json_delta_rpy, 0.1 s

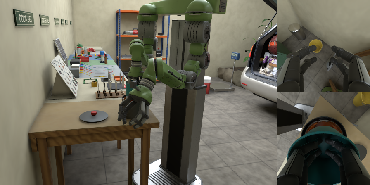R 308 -23 146, 0 0 -100, 98 20 0, 6, tips 18 -11 147, 18 11 147, -18 11 146, -18 -14 148. L 609 309 163, 66 14 -74, 20 -98 0, 40, tips 18 28 146, 18 -28 146, -18 -28 146, -18 28 146. Base. Camera 1056 909 516, -61 -73 -30, -77 63 2

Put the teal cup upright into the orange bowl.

{"right": {"position": {"x": 0.1, "y": 0.4, "z": -3.3}, "grip": 0.19}}
